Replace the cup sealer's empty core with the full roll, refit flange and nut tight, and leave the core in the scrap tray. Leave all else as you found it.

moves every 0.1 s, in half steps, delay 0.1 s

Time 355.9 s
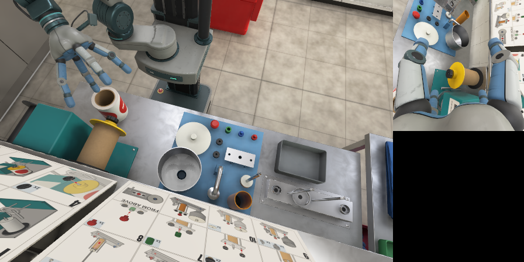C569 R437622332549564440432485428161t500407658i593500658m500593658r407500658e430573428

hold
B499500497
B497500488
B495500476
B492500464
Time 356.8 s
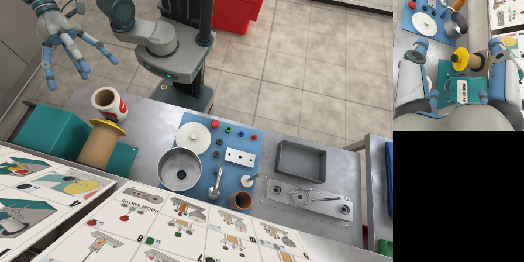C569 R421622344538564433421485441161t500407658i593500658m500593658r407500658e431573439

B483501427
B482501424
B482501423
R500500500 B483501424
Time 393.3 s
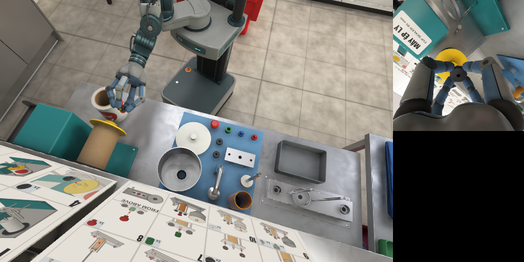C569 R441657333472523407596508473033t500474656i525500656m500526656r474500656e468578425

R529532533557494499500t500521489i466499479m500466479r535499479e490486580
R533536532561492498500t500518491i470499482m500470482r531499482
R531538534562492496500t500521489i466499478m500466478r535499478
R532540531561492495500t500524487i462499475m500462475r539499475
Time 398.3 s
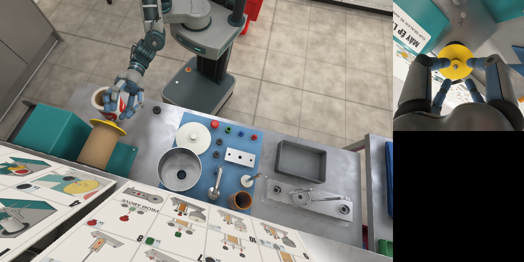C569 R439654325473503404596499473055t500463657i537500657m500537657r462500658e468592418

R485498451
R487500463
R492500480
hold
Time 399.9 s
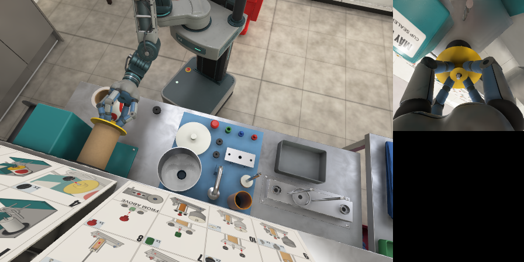C569 R435653316473500404596498473033t500475656i527500657m500526657r475500656e465593411

R515502557506500500500
R515506560520500501500
R519514564540502501500
R523532547555502503500e491430593
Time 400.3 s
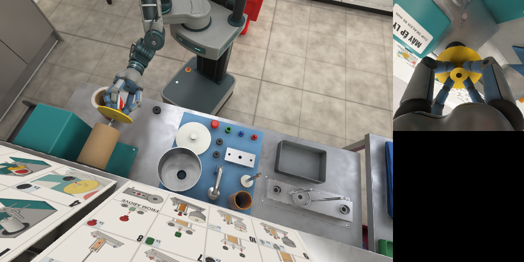C569 R439655329472510404596501472033t500475656i527500656m500526657r475500656e468589419

R525546526564498503500e487458592
R527552511566492501500e490474551
R527558497567490498500e495482510
R526560492565490496500
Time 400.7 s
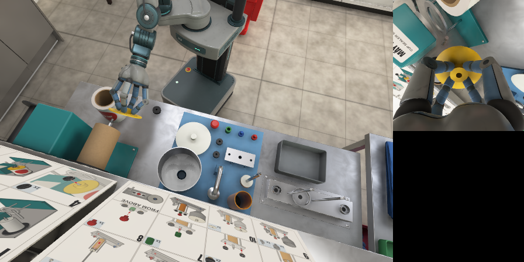C569 R444666334473550417596514477033t500475656i527500656m500526657r475500656e466579433

R520556495564490495500
R520558495564488495500
R521560494564486492500
R520562495563484491500
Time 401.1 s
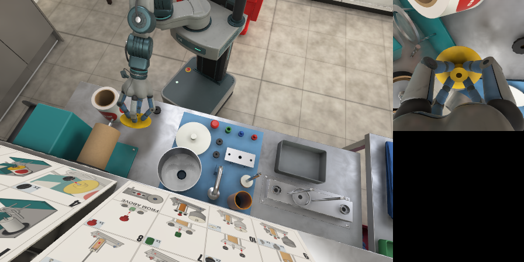C569 R449679333481582446598518493033t500475656i527500656m500526657r475500656e466579426

R519562494560484488500
R517566492560484485500t500527484i457500469m501457468r540500471
R517572492557484485500
R513568496540488487500
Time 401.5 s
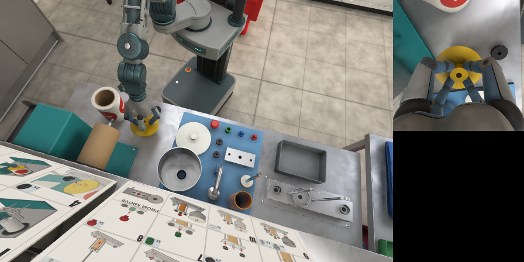C569 R452691333493598480599509509033t500475656i527500656m500526657r475500656e465588406

R507560499520494492500
R501546501507498496500
R500538500
R501524499
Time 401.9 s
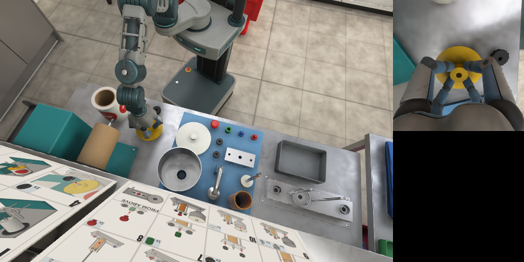C569 R454705333501600500599499516033t500475656i527500656m500526657r475500656e464599392

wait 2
Rt500517492i471500484m501471484r527500485
Rt500503499i495500498m500495498r505500498
Rt500498500i502500500m500502500r498500500
Rt500497500i504500500m500504500r496500500
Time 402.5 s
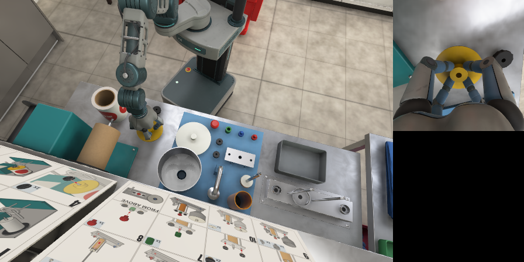C569 R455707333501600500599499516035t500473656i528500657m500527657r474500656e464600391

Rt500492500i508500500m500509500r491500500
Rt500477500i522500500m500523500r476500500
Rt500468501i539500499m500539499r460500499
Rt500465500i543500497m500543497r456500497
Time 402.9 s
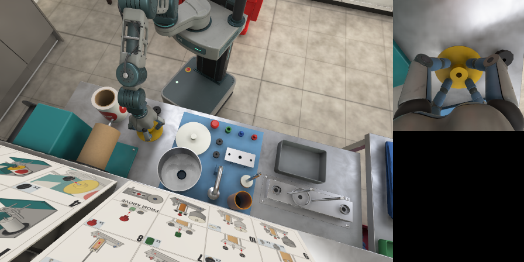C569 R455707333501600500599499516054t500463656i536500656m500536657r465500657e464600391

Rt500473499i536500496m500527498r469500497
R499502501t500487499i508500500m500505500r494500500
R499490501t500502500i493500502m500493502r507500502
R500466500499500501500t500508501i488500503r510500502
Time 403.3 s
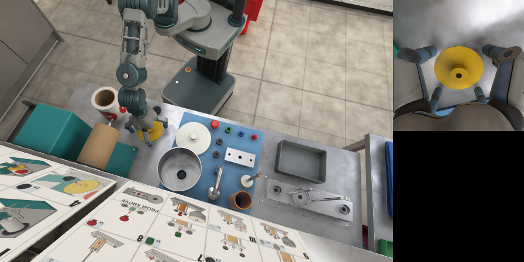C569 R454707333500600500599500516125t500427656i575500655m500571656r427500655e464600391

R497440500493498504500i492500502r506500502
R489416502478492509500t500504501r503500501
R479402504464486514500i498500500
R474402505456482520500i499500500
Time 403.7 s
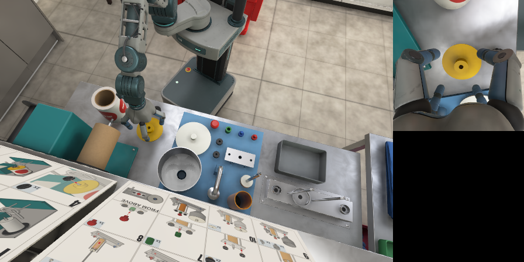C569 R453696332497600493598504518112t500435657i566500657m500565657r435500657e465593398

R473406503450480522500
R472408502448480524500
R470408503447480525500
R472410502447480525500
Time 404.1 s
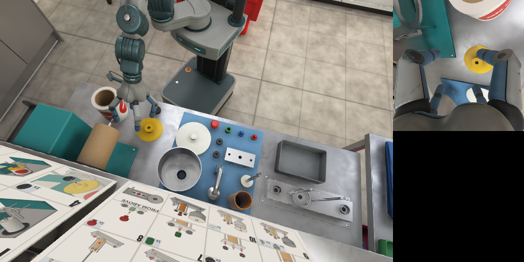C569 R447673332484587453591531526110t500436658i565500657m500565657r435500658e465580421

R469414493450482525500
R467424473455486523500
R466444449466490516500
R471472428481494509500
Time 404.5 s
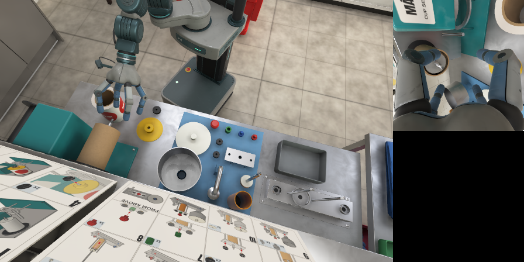C569 R440655328478562425581555522110t500436658i565500657m500565657r435500658e464576437

R474494420493498504500
R478502422
R481502430
R482502437
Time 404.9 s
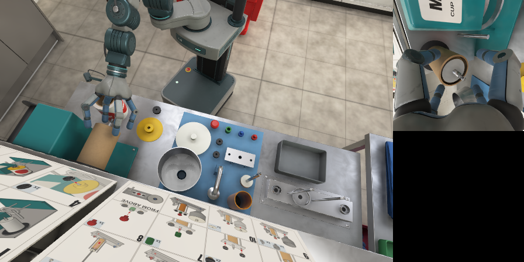C569 R435653314478558421579558521110t500436658i565500657m500565657r435500658e462579427

R485502440
R485502446e490526457
R490500457
R494500479
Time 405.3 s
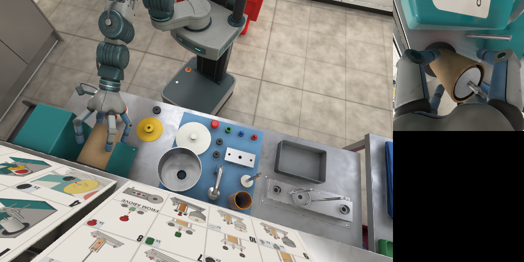C569 R431653300478558421579558521110t500436658i565500657m500565657r435500658e460584416

hold
R500500500
hold
Rt500503500i496500500m500496500r503500500
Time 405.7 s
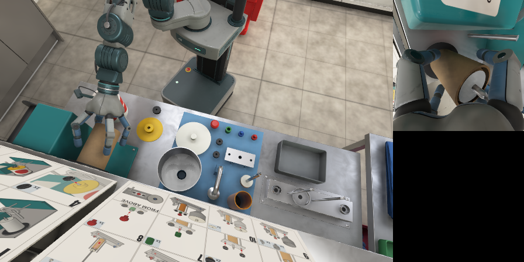C569 R431653298478558421579558520110t500436658i565500657m500565657r435500658e460586414

Rt500512500i488500500m500488500r512500500
Ri488500500m500488500
Rt500512500i488500500m500488500r512500500
Rt500499500i488500500m500488500r512500500
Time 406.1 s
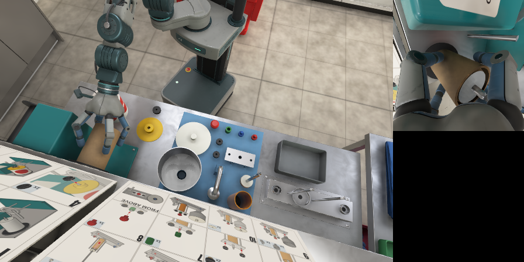C569 R430653298478557421579558520092t500445658i555500657m500555657r444500658e460586414

Rt500510498i485500498m500485498r516500498
Rt500525494i467500491m500466491r535500490
Rt500537488i450500479m500450479r552500478
R500500503t500536488m500450479r552500478
R506502521
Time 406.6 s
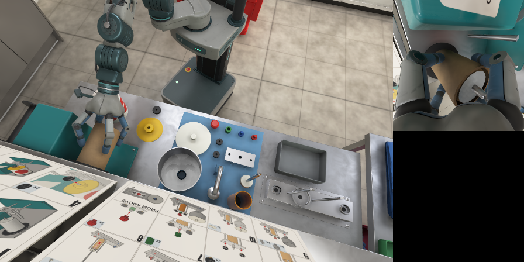C569 R431653299478557421579558520085t500447657i551500657m500551657r447500658e460586414

R513502549m500452480
R519502570
R522502578
R521502581
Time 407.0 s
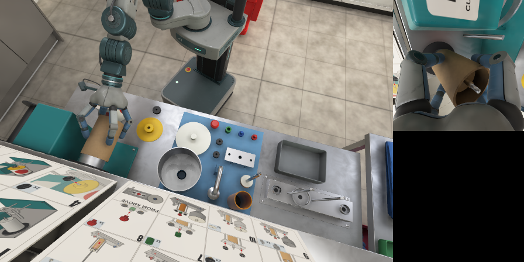C569 R433653307478557421579558520084t500447657i550500657m500551657r447500658e461582421

R523502583
R525502591
R528502600i452499480m499452480r552499478
R544500599500502492500i452499480m499452480r552499478
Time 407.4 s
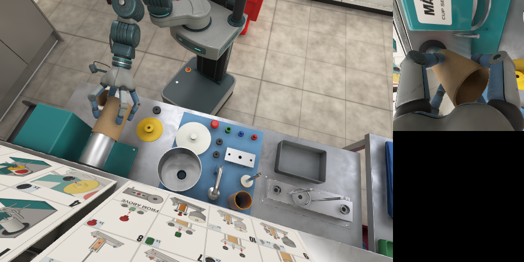C569 R438653325478556421579559519084t500447657i550500657m500551657r447500658e463577436

R562496587498506483500i452499480m499452480r551499478
R592498554494512467500i452499480m499452480r551499478
R615498518492518453500i452498480m499452480r551498478
R630498493492520445500i452498480m499452480r551498478
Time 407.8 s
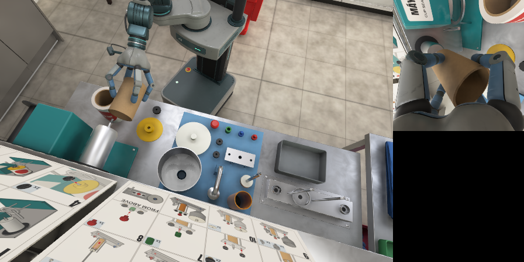C569 R451653343481557420586549514084t500447657i550500657m500551657r447500658e466573452

R633494487492520442500i452498480m499452480r551498478
R632494489493520440500i452498480m499452480r551498478
R632494489496520440500i452498480m498452480r551498478
R632496489499520441500i452498480m498452480r551498478
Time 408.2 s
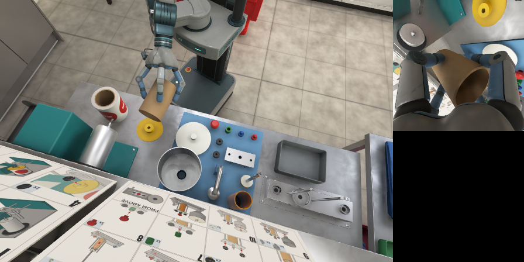C569 R478652341493557418599510498084t500447657i550500657m500551657r447500658e469573450

R632496489500520442500i452498480m498452480r551498478
R631498487503520442500i452498480m498452480r551498478
R629498483505520444500i452498480m498452480r551498478e544510459
R628498479509520445500i452498480m498452480r551498477
